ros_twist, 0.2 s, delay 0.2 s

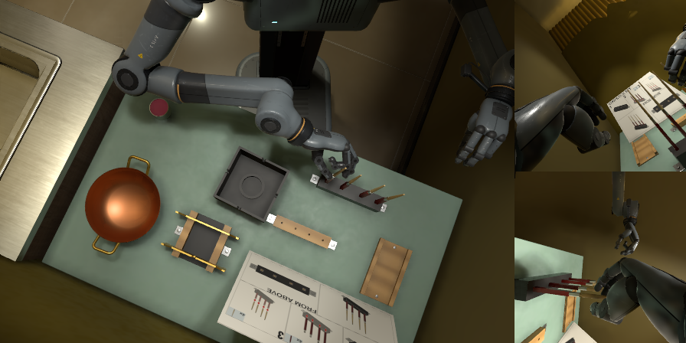R 437 74 187, 73 27 -63, -25 96 13, 20, tips 16 28 123, 25 66 125, 6 65 125, -13 40 64. L 405 354 233, 69 -32 -65, -59 27 -76, 20, tips 17 -28 123, 25 -66 125, 6 -65 125, -13 -40 67. Base. Camera 594 -114 1159, -16 0 -99, 0 100 0

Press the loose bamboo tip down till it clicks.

right_twist: {linear: {x: 0.000, y: 0.000, z: 0.095}, angular: {x: 0.00, y: 0.00, z: 0.00}}
right_gripper: {position: 0.020}
right_thumb: {thumb_x: 0.000, thumb_y: 0.000, thumb_z: 0.000}
right_index: {index_x: 0.000, index_y: 0.000, index_z: 0.000}
right_middle: {middle_x: 0.000, middle_y: 0.000, middle_z: 0.000}
right_ring: {ring_x: 0.000, ring_y: 0.000, ring_z: 0.000}
left_twist: {linear: {x: 0.000, y: 0.000, z: 0.000}, angular: {x: 0.00, y: 0.00, z: 0.00}}
left_gripper: {position: 0.021}
left_thumb: {thumb_x: 0.000, thumb_y: 0.000, thumb_z: 0.000}
left_index: {index_x: 0.000, index_y: 0.000, index_z: 0.000}
left_middle: {middle_x: 0.000, middle_y: 0.000, middle_z: 0.000}
left_ring: {ring_x: 0.000, ring_y: 0.000, ring_z: 0.000}
cmd_vel: {linear: {x: 0.000, y: 0.000}, angular: {z: 0.00}}
